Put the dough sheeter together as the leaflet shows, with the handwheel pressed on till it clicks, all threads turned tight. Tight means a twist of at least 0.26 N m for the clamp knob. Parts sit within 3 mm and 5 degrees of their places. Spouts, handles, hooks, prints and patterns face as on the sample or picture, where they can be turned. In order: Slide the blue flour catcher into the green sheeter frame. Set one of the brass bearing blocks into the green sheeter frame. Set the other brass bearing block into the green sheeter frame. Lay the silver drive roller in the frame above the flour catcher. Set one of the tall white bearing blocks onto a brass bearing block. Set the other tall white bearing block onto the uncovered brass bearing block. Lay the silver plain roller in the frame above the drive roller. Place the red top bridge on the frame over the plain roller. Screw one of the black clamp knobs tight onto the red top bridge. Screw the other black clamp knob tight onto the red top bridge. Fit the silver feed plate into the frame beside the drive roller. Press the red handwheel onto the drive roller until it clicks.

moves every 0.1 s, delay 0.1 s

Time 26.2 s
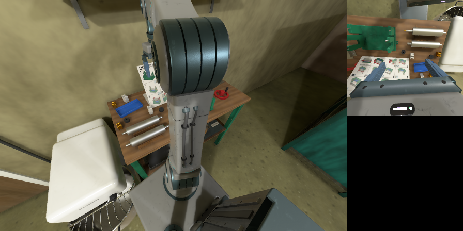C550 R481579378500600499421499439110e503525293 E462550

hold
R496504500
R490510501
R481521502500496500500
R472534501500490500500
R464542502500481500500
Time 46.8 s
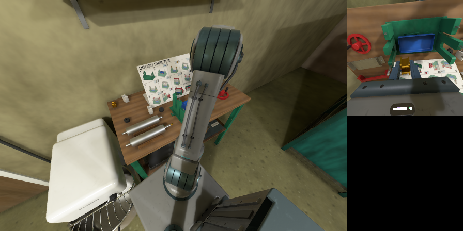C550 R547615409488597519414499450025e522534319 E462550

R520504514
R509506507
R503509502
R501507500
R500505499
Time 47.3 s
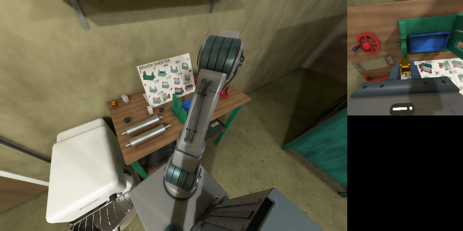C550 R557618416488597519413499450025e528540326 E462550

hold
hold
hold
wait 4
R500500500
R499501501
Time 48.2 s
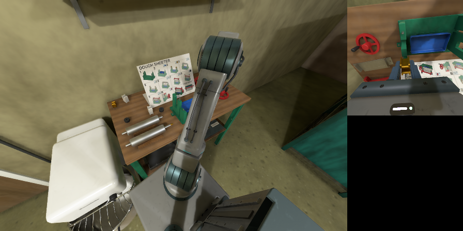C550 R557620415488597519413499450025e528540327 E462550

R499502502
R499503502
R500503501501500500500
R500504500
R500503500
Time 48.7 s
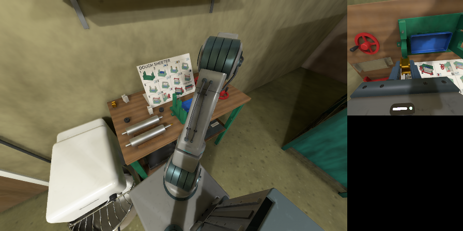C550 R557622416488597520413500450025e528540327 E462550

R499503500
hold
R500500500
hold
hold
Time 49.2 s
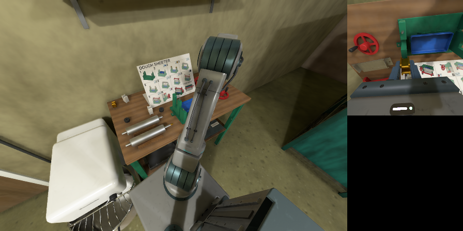C550 R556623416488597520413500450025e528540328 E462550

hold
R500503500
R500510500
R499520500
R499527500
R499530500500501500500
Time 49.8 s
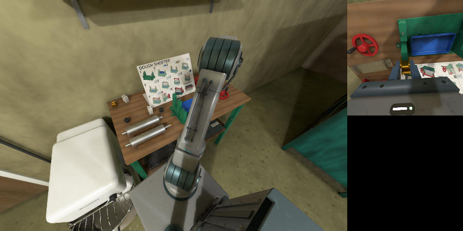C550 R557628416488597520413500451025e529541329 E462550

R499532500
R500529500
R500524500
R500514500
R499506500
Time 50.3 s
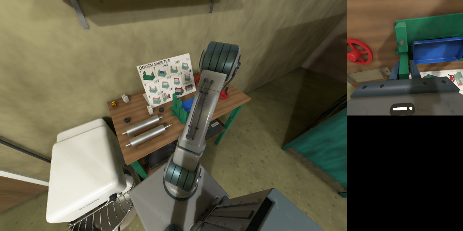C550 R557644416489597520413500451025e531545333 E462550

hold
hold
hold
R500501501500500500513
R500500500
R500500500
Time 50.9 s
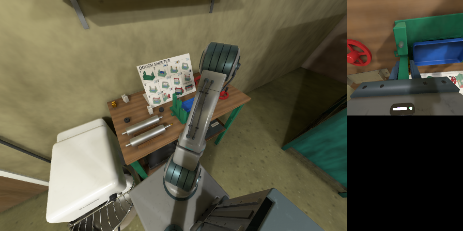C550 R556645417489597520413500451037e532546334 E462550

hold
hold
hold
R500492500500500500512
R500481500
R500467499
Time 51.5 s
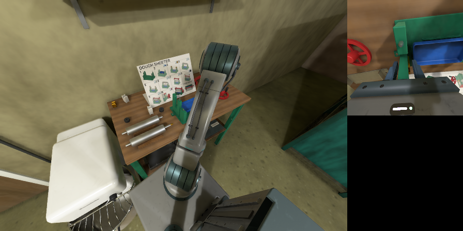C550 R556644416489597520413500451047e531545333 E462550

R499458499
R497458498
R492464496
R479473492
R464480487499500500500
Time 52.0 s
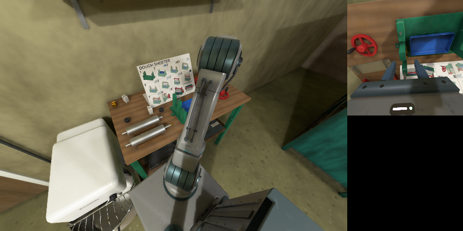C550 R555625416489597520413500451050e528540327 E462550

R449489485498501499500
R441496485498502499500
R437501488497502500500
R436503492497502500500
R436505496497502499500
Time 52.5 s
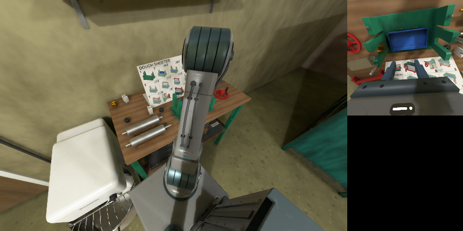C550 R528619409490598517412499453050e515533317 E462550

R436505496497502499500
R436505496497502499500
R436506496497502499500
R435506496497502499500
R436505495497502500500
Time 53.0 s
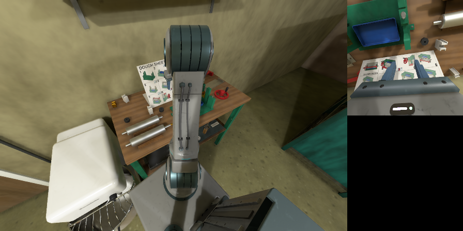C550 R493622406493599512410499457050e505532317 E462550

R436506495497503500500
R436507496498503499500
R436509497498502499500e478511516
R437510497497502499500
R438513499497502499500
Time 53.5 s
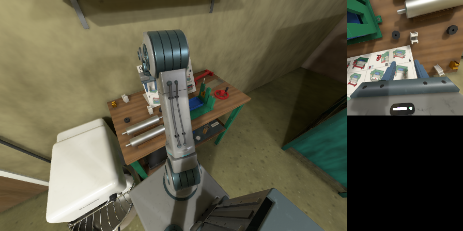C550 R459626404496600507408499461050e493536323 E462550

R437515501498502499500
R437517502498502500500
R439518504498502500500
R439518505498502499500
R439518506498502499500
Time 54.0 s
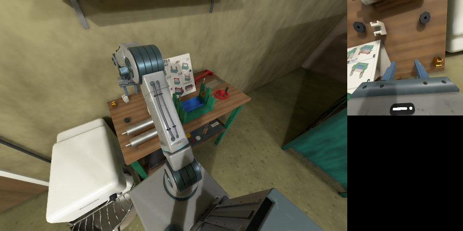C550 R425634405498600502406499465050e475549335 E462550

R439518506
R441518506499501500500
R448517505499501500500
R458517504
R473517503
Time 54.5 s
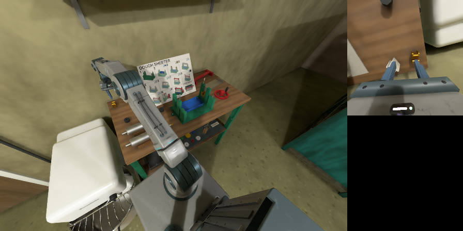C550 R394644408500600499405500468050e453574344 E462550

R487516502
R496513501
R499509500
R499505500
hold
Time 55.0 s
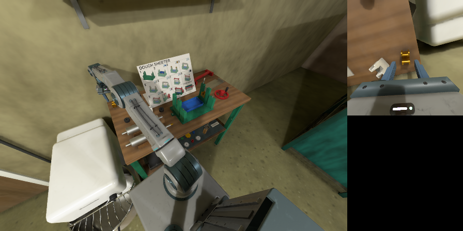C550 R386652408500600499405499468050e447585346 E462550

hold
hold
R500501500
R500503500
R499507500
R499510500
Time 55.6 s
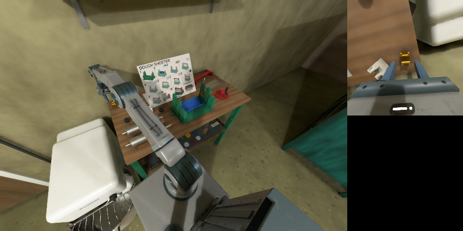C550 R386653409500600499405499468050e447586346 E462550

R499515500
R499518500
R500515500
R500509500
R500504500
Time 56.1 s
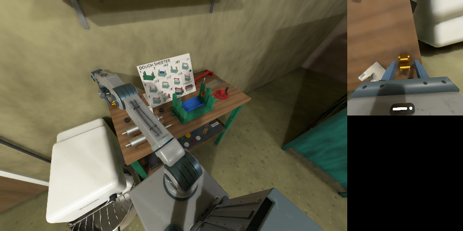C550 R385661408500600499405499468050e447588347 E462550

hold
hold
hold
R500500500500500500460
R500500500500500500460
R500500499500500500460
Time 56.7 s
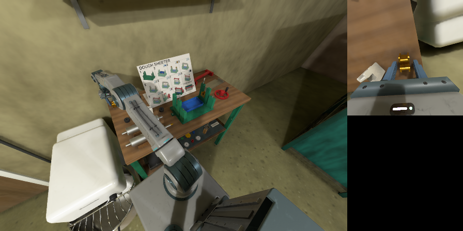C550 R385661409500600499405499468029e446589347 E462550

R500500499500500500490
R500500500500500500490
R500500500500500500490
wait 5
R502494500
R507488499
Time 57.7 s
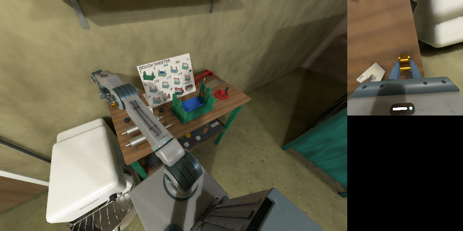C550 R385661408500600499405499468025e446589347 E462550

R521482495
R536480492500499500500
R550477490500498500500
R558477489500498499500
R561477489500497499500
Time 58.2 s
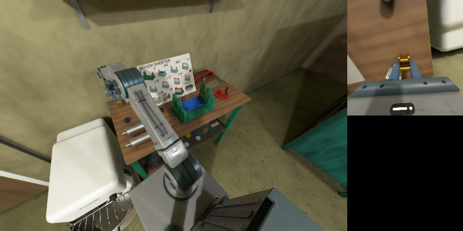C550 R403652405499600500406499466025e457569343 E462550

R562478490499497499500
R562478491499497500500
R563478491499497500500
R563477491500496499500
R562477492500496499500
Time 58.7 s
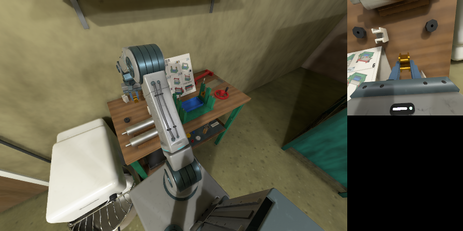C550 R436640399499600500408499461025e478546333 E462550

R562477492499497499500
R562477492499497499500
R562477492500497499500
R562477491500497499500
R562477492499497500500
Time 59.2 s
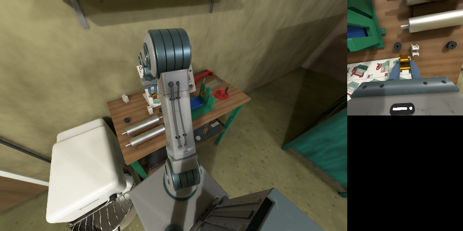C550 R469628395500600500411500455025e495534320 E462550

R561478493499497500500
R555481494500497499500
R547484494
R534489496
R522496497
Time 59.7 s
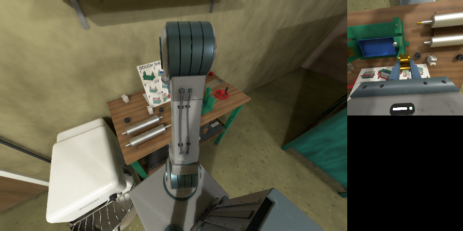C550 R498618391500600500413500451025e504529309 E462550

R511503499
R504508500
R501508500
R500505500
R499502500
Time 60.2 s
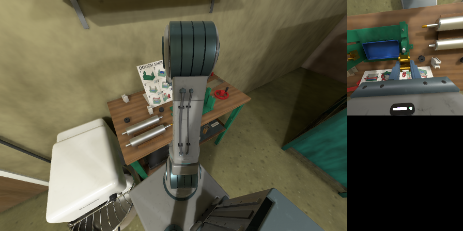C550 R502621390501600500413500451025e505529308 E462550

hold
hold
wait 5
R501501499500500501500
R501503499
R501503498499500501500
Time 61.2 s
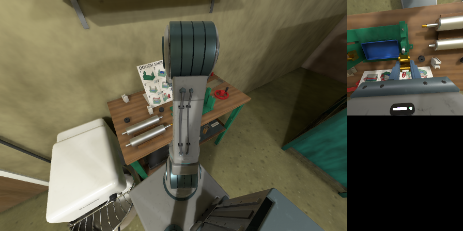C550 R502621390500600500413500451025e506529309 E462550

R500504498
R500504499
R500504500
R500503500
R500502500
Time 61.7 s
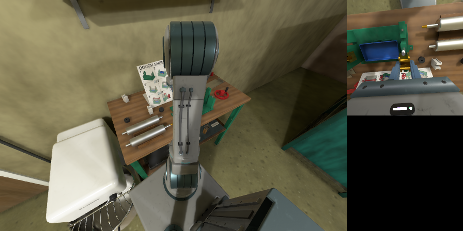C550 R502624390499600499413499451025e506529310 E462550

hold
hold
hold
R500504500
R500510500
R500519500
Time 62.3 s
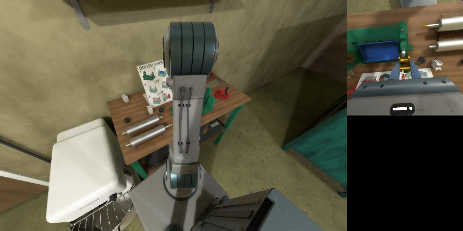C550 R502626390499600499413499451025e506529310 E462550

R500527500
R500531500
R500532500501500500500
R500529500e504506514
R500523500
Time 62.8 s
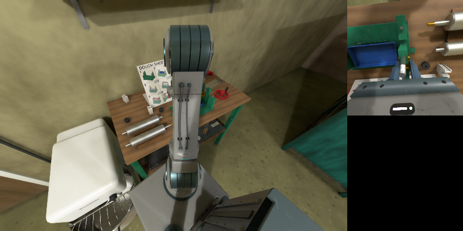C550 R503641390499600500413499451025e505532317 E462550

R500514500
R500506500
R500501500
hold
hold
R500500500500500500513
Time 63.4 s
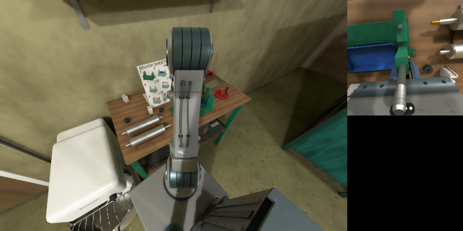C550 R503647390499600500413499451025e506534321 E462550

hold
R500499500
hold
hold
hold
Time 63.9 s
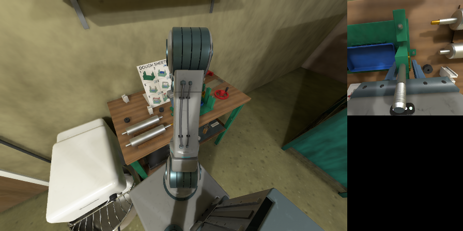C550 R503646390499600500413499451038e507534320 E462550

R500492500500500500534
R500483500
R500470499
R500461500
R500460499
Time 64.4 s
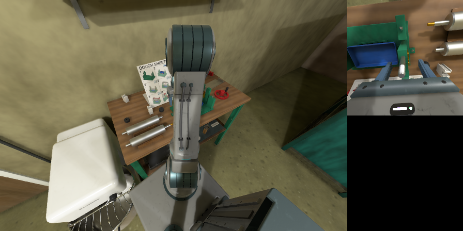C550 R502637390499600500413499451072e506532316 E462550

R498466497500499500500
R492474491500492499500
R485480484500484498500
R481489478501475497500
R479498475501468496500
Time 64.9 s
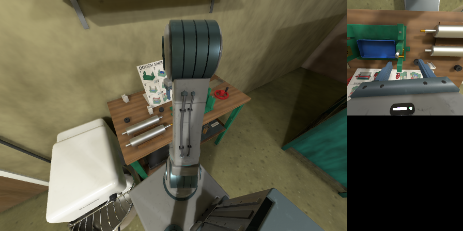C550 R498622385501600501422501437072e506528306 E462550

R480507472501465495500
R481512470500465494500
R482516468499465494500
R482517468499465494500
R482518469499466494500
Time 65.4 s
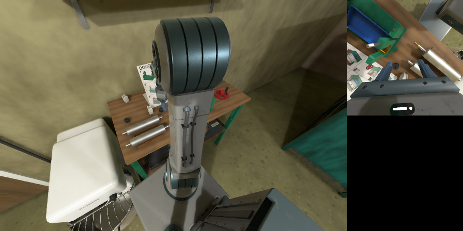C550 R488627369509599505477507403072e504525294 E462550

R482518469498466494500
R482518469497466493500
R483518469497467493500
R483518470497474495500
R484518472498482497500
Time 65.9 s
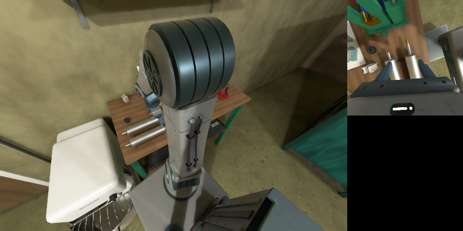C550 R478637352517598509539502408072e502525287 E462550

R489518481499491498500
R495517491
R498514498
R500510499
R500505500
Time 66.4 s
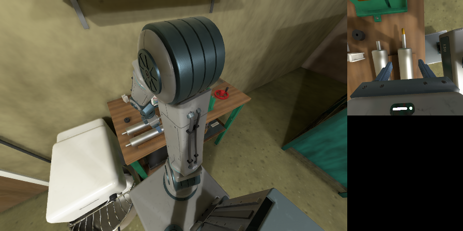C550 R474646345518598510549499413072e500525290 E462550

hold
hold
hold
R496501497
R491503495
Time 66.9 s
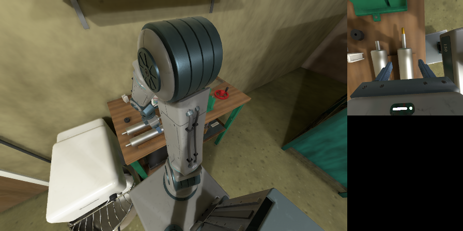C550 R474647345518598510549499413072e500525291 E462550

R484507491
R479510489500500501500
R481515489
R485519491
R488520494
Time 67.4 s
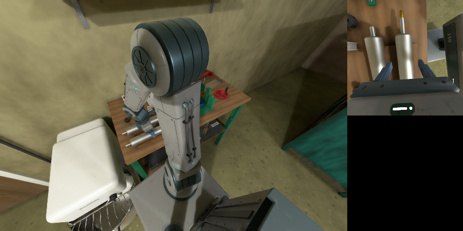C550 R466652340518598510549500413072e496526295 E462550

R490519495
R493514496
R496508497
hold
R500501499
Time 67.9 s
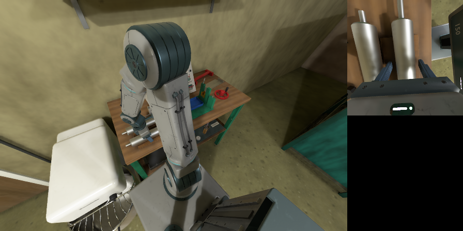C550 R462660338518598510549500413072e491529304 E462550

R500500500
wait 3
R500500500500500500460
R500500500500500500460
R500500500500500500460
R499500501500500500460
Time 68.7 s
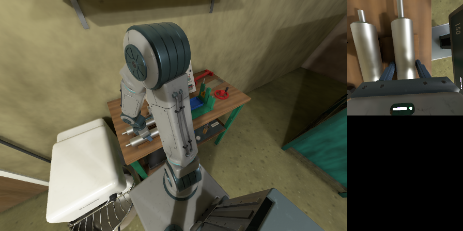C550 R462660338518598509549499413049e491529304 E462550

R499500501500500500490
R499500501500500500490
R499500501500500500490
hold
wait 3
R499491501
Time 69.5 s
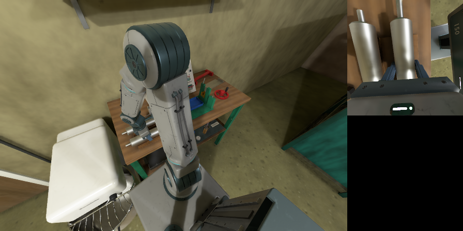C550 R462660338518598509549499413049e491529304 E462550

R501481502
R509465505501500500500
R517449508
R527444513502500501500
R535447518
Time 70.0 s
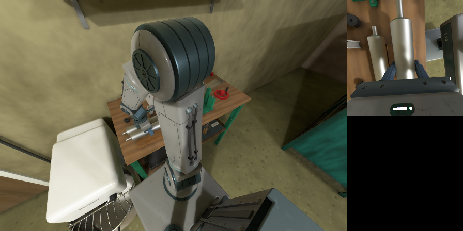C550 R466644340517598510549500413049e498525292 E462550

R540451523502500500500
R542453527503501501500
R544457529503501501500
R545460532503500501500
R544463536503500500500
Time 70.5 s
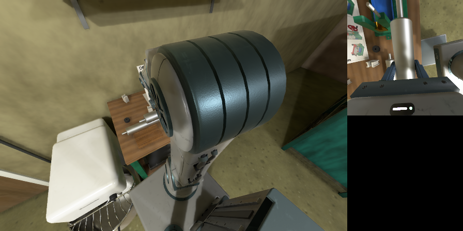C550 R488621354515598513549504413049e506524272 E462550

R543466539504501500500
R542471544504501501500
R540475549503500501500
R537482553503500501500
R534489555503500500500
